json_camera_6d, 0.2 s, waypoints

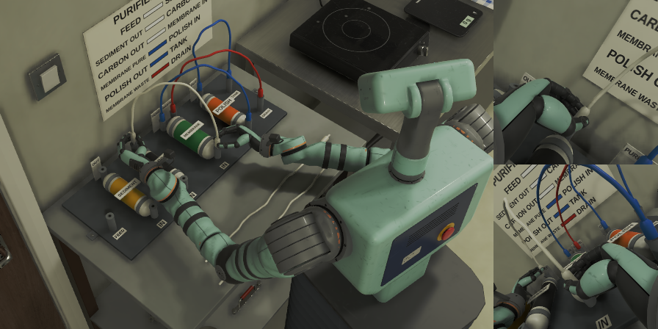R -74 -59 1728, -93 33 -17, -36 -73 58, 9, tips 14 31 104, 17 52 105, 4 53 104. L -306 -71 1730, -7 -69 72, 99 5 14, 9, tips 14 -29 103, 18 -51 104, 4 -50 105. Base. Camera 1411, 2 -62 -78
{"right": {"position": [-0.074, -0.059, 1.728], "rotation": [-0.065, -0.598, -0.799, -0.364, -0.731, 0.577], "gripper": 0.009, "thumb": [0.014, 0.031, 0.104], "index": [0.017, 0.052, 0.105], "middle": [0.004, 0.053, 0.104]}, "left": {"position": [-0.306, -0.071, 1.730], "rotation": [0.131, -0.722, -0.680, 0.989, 0.046, 0.142], "gripper": 0.009, "thumb": [0.014, -0.029, 0.103], "index": [0.018, -0.051, 0.104], "middle": [0.004, -0.050, 0.105]}, "base": [0.000, 0.000, 0.000]}

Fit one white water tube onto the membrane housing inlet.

{"right": {"position": [-0.074, -0.053, 1.736], "rotation": [-0.063, -0.595, -0.801, -0.364, -0.734, 0.574], "gripper": 0.000, "thumb": [0.015, 0.053, 0.094], "index": [0.016, 0.035, 0.098], "middle": [0.004, 0.045, 0.101]}, "left": {"position": [-0.308, -0.067, 1.737], "rotation": [0.128, -0.730, -0.671, 0.989, 0.046, 0.139], "gripper": 0.000, "thumb": [0.013, -0.050, 0.094], "index": [0.017, -0.038, 0.098], "middle": [0.004, -0.039, 0.101]}, "base": [0.000, 0.001, 0.000]}
